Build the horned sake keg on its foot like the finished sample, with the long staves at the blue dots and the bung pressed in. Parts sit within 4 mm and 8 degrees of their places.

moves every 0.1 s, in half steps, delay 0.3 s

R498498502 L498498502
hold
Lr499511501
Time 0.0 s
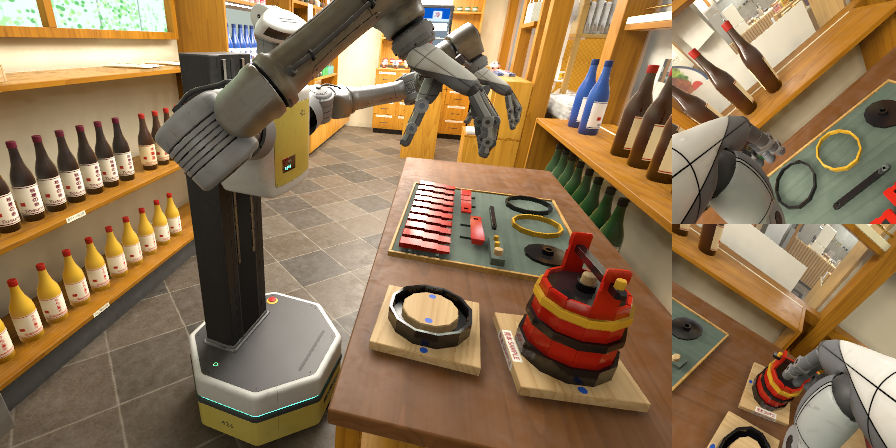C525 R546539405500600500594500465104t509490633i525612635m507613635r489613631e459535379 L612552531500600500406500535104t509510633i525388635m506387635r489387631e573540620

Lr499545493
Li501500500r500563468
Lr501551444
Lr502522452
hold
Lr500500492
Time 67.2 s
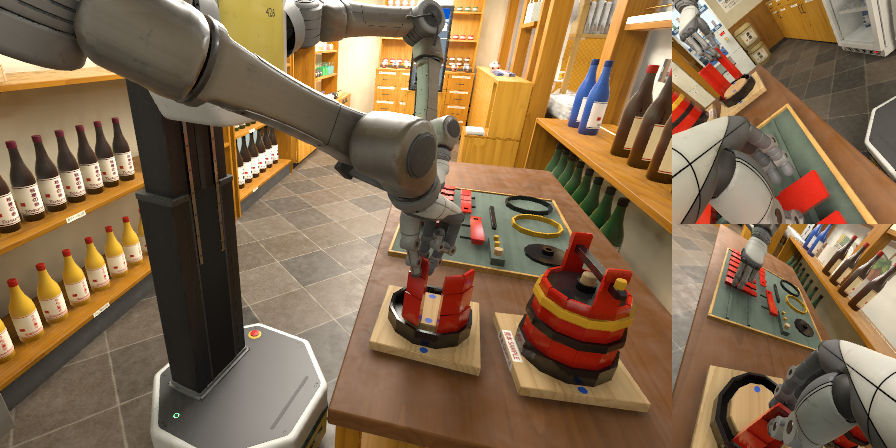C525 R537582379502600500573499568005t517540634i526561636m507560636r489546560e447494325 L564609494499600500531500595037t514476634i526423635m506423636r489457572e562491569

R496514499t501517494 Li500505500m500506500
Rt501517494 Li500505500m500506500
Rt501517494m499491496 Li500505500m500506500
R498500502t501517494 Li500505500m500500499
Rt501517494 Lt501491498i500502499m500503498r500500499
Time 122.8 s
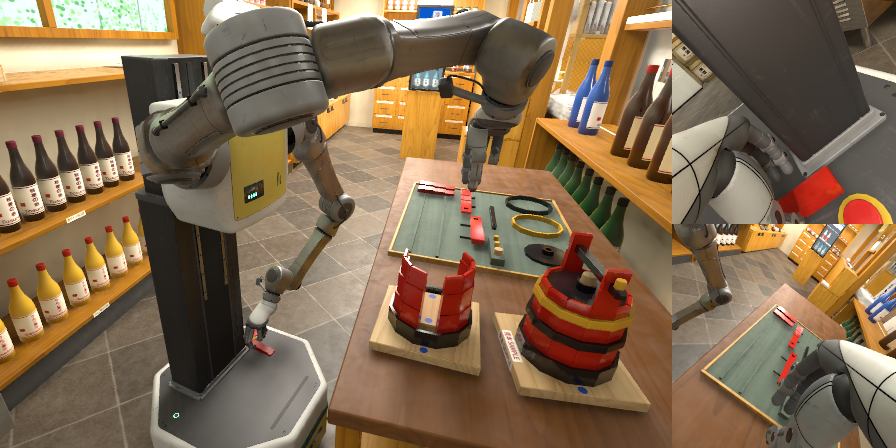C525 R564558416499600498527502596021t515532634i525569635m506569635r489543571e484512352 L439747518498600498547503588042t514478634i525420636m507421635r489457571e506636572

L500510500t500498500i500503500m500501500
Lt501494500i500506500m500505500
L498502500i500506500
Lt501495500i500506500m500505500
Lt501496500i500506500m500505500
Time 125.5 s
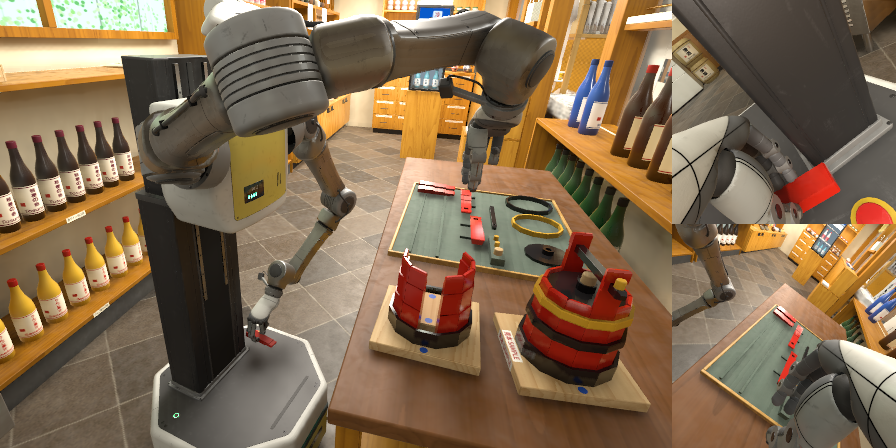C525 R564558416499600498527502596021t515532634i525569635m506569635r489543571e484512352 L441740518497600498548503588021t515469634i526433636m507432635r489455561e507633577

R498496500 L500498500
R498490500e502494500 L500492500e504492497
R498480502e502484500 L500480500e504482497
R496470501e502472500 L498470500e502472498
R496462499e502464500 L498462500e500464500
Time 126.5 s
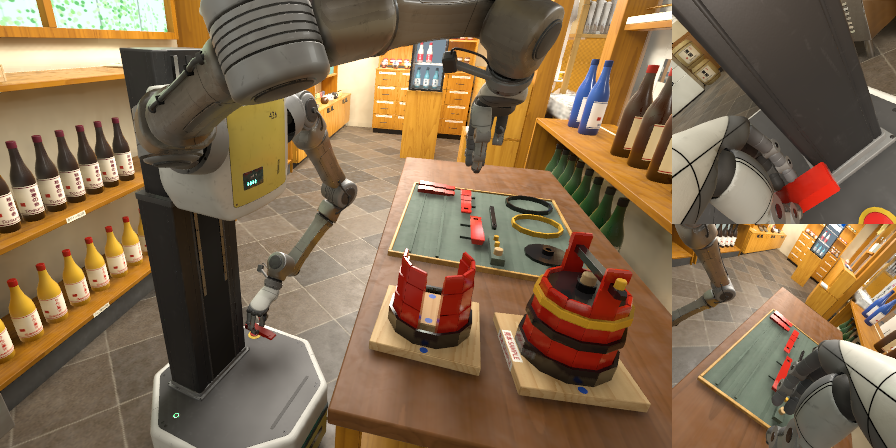C525 R564548416499600498527502596021t515532634i525569635m506569635r489543571e484504352 L441730518497600498548503588021t515469634i526433636m507432636r489453560e507625577

R496458499e502460500 L500460500e500458498
R498456500e502460500 L500458500e500458498
R498454500e504460503 L498456500e502456500
R498458500e502460500 L498458500e502458498
R496456499e502460500 L500456500e502458500
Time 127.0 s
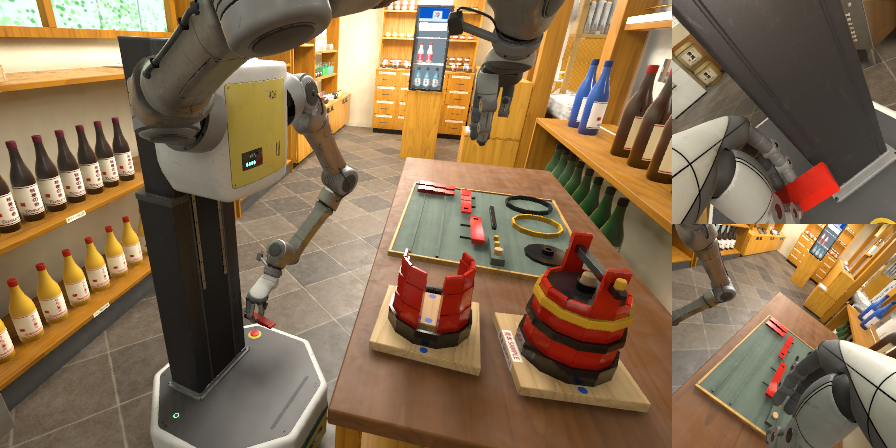C525 R564536416499600498527502596021t515532634i525569635m506569635r489543571e484492352 L441718518497600498548503588021t515469634i526433636m507432636r489453560e507613578

R496458499e502460500 L500458500e502458500
R496456499e502460500 L498456500e500458500
R498458502e504460501 L498460500e500458498
R498456500e504458501 L500458500e500458498
R498458500e502458500 L500458498e502458498
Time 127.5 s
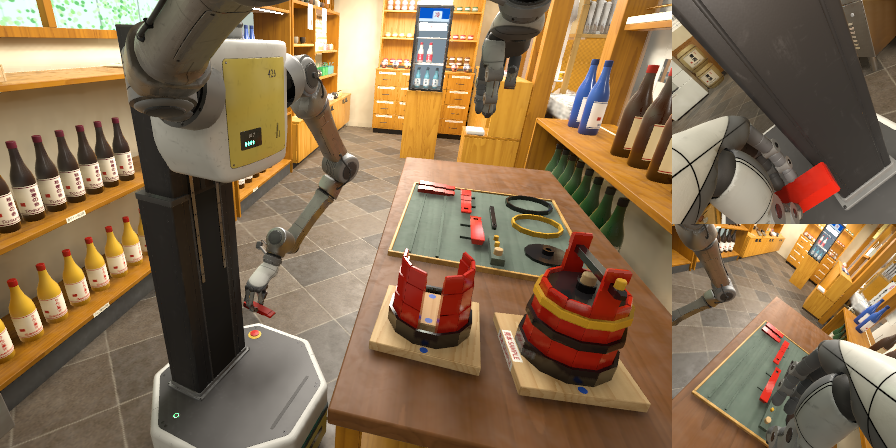C525 R564525416499600498527502596021t515532634i525569635m506569635r489543571e484481352 L441707518497600498548503588021t515469634i526433636m507432636r489453560e508602578

R496456499e502460500 L498456500e502458498
R496456499e502460500 L498456500e502458500
R496456499e502460500 L498458500e500458500
R498456500e504460501 L498458500e500458500
R498456500e504460501 L498456500e502456498
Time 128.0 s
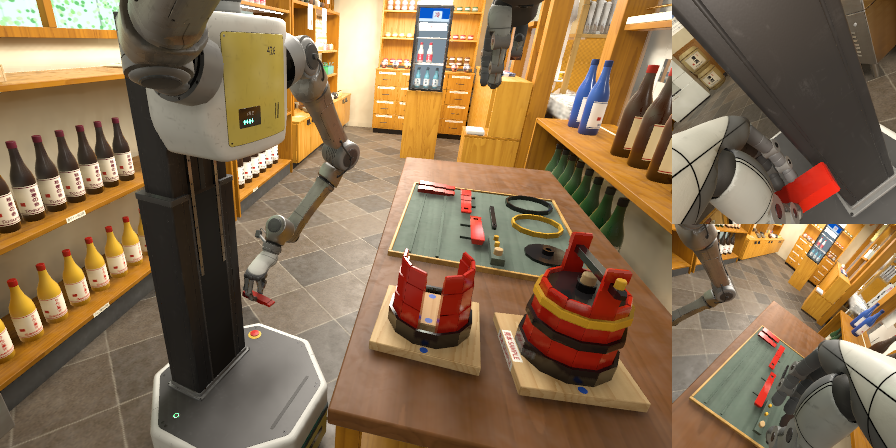C525 R564513416499600498527502596021t515532634i525569635m506569635r489543571e484470352 L441695518497600498548503588021t515469634i526433636m507432636r489453560e508591578

R496456499e502458500 L500456500e502456498
R496460499e502458500 L500460500e503458496
R496466499e502462500 L498468500e501462492
R498476500e504474501 L498476500e501474492
R498486500e504488501 Le501486496
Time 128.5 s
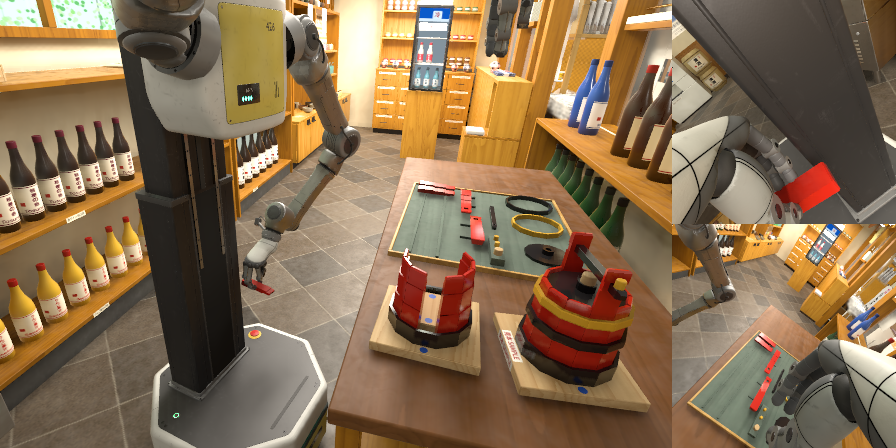C525 R564502416499600498527502596021t515532634i525569635m506569635r489543571e484458352 L441684518497600498548503588021t515469634i526433636m507432636r489453560e507579578

hold
L498498500
hold
hold
hold
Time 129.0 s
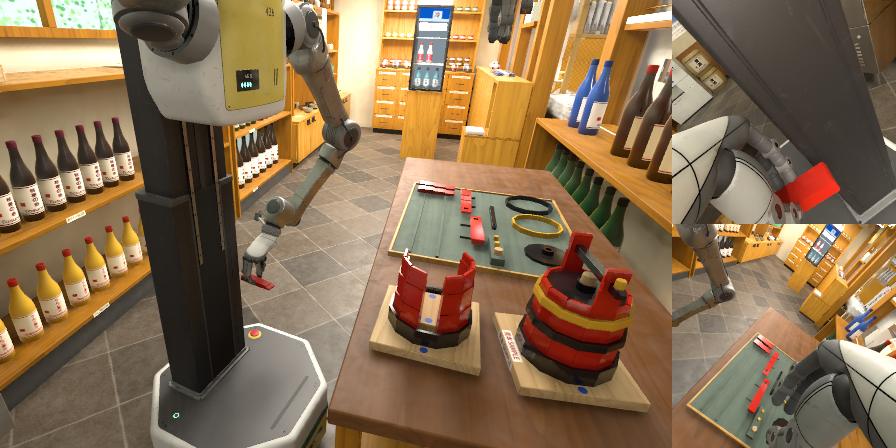C525 R564498416499600498527502596021t515532634i525569635m506569635r489543571e484452352 L441680518497600498548503588021t515469634i526433636m507432636r489453560e507573576

R497506504500508500500 L514482504
R499518510500520500500 L529462508
R502528518500530500500 L546446514
R503534523500538500500 L558436520500502500500e558442532
R504542527500544498500 L566426523500504498500e569432529
R506548529500550498500e491458521 L569420525500506498500e569422529
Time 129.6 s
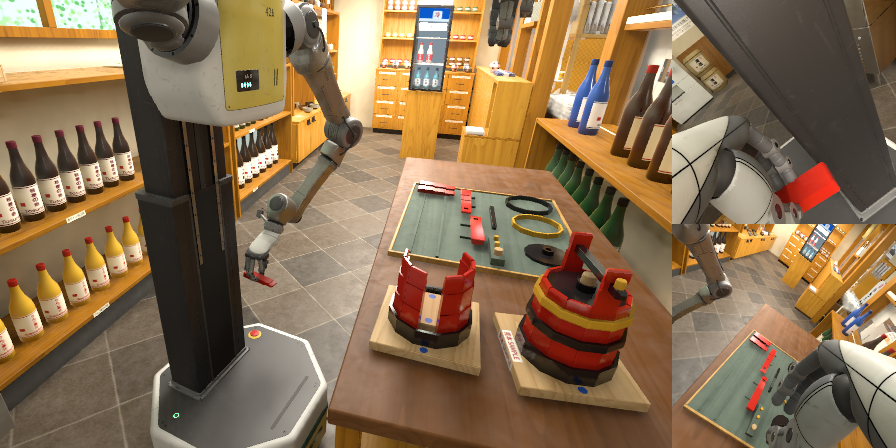C525 R565500417499600498533502594021t515532634i525569635m506569635r489543571e483452352 L444676519497600498548503588021t515469634i526433636m507432636r489453560e510570579

R504550529500554498500 L571416530500508500500e566412531
R504550531500554498500 L572414532500510500500
R504550531500554498500 L570414532500510498500
R504550531500554500500 L573412530500510498500
R502552531500552500500 L573414526499510496500
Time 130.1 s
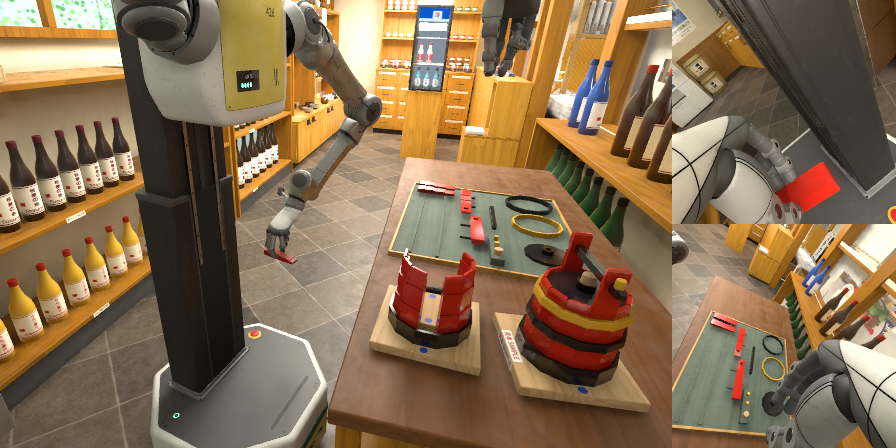C525 R567512424498600499569503573021t515532634i525569635m506569635r489543571e481442356 L462657525498600499551502586021t515469634i526433636m507432636r489453560e526551588

R502552531500552498500 L576416522497510494500
R504552529500554498500 L578418519495512491500
R504550529500554498500 L579418515492512487500
R506550531500554498500 L582420507488512484500
R506552531500554498500 L586422504486512482500
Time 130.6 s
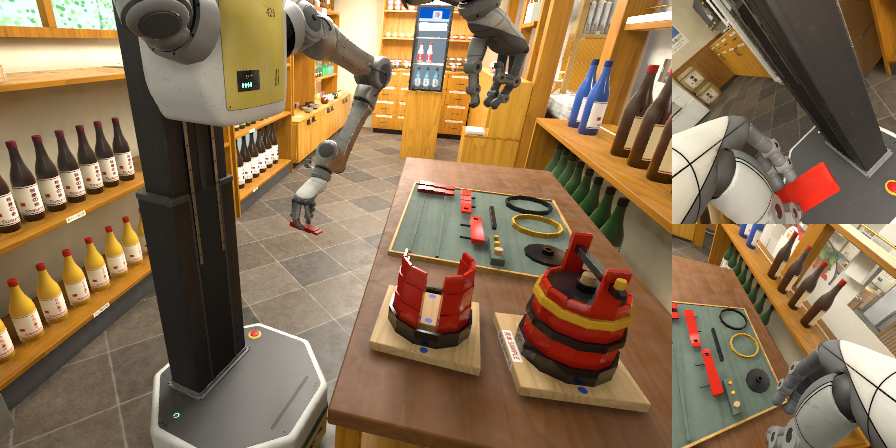C525 R569526432497600499595504532021t515532634i525569635m506569635r489543571e488436368 L482634533500600497559502581021t515469634i526433636m507432636r489453560e530523602

R506552531500554500500e558530562 L587428498483512479500
R504552531500554500500e555526572 L588430492479512475500
R504552531498554500500e552530576 L588432488477512473500
R504550529498552500500e548534575 L591434486477510473500
R503546525500548500500e541534570 L591436480475510472500
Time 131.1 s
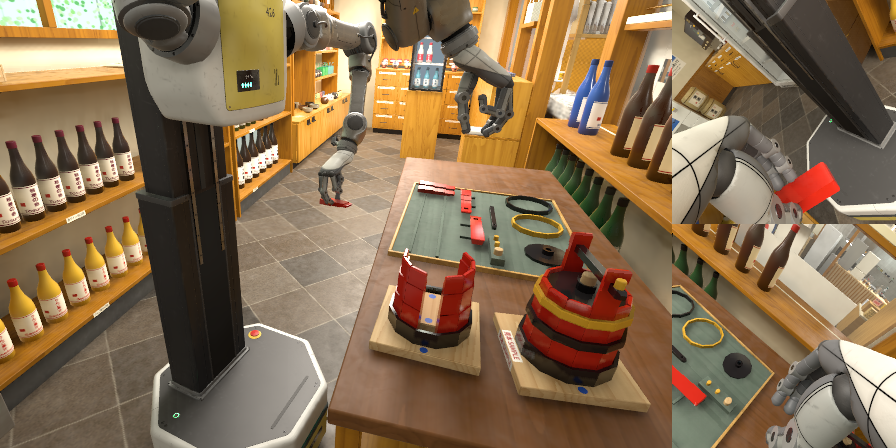C525 R571540440497600501598503483021t515532634i525569635m506569635r489543571e503446378 L505614534513598486568501573021t515469634i526433636m507432636r489453560e518501613

R503540523500542500500 L590438474474510470500
R502530518500532500500 L588442463472510468500
R500520512498524500500 L583448453472508468500
R497510506498514500500 L579456438470504470500
L573464423468502469500
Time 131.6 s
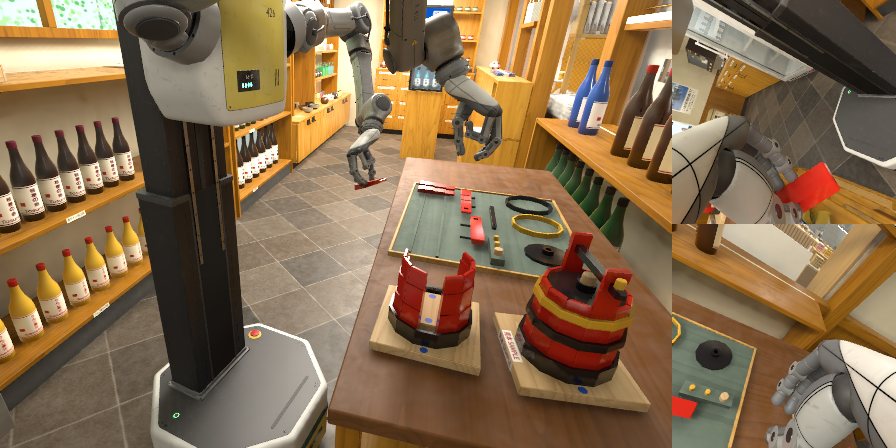C525 R573554448497600502581504441021t515532634i525569635m506569635r489543571e514455396 L530596529532587464575500566021t515469634i526433636m507432636r489453560e513489616

L562474412468498471500
R498498498 L554482402470496472500
L544490395469496474500
L537496390469494476500
L533500387471494476500
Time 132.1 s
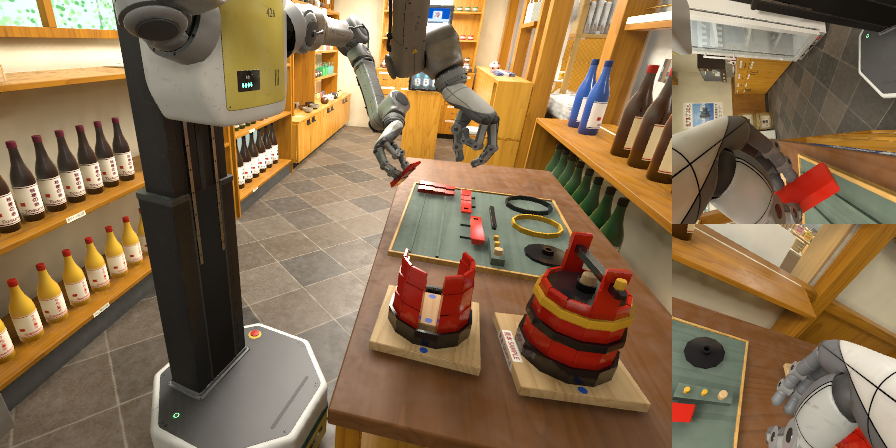C525 R573557450497600502573503432021t515532634i525569635m506569635r489543571e516457401 L551585510550564441578497563021t515469634i526433636m507432636r489453560e512503617

R496498499 L531502389471494478500
L531502387471494478500
L531502387471494478500
L531500391473494478500
L528500397474494480500
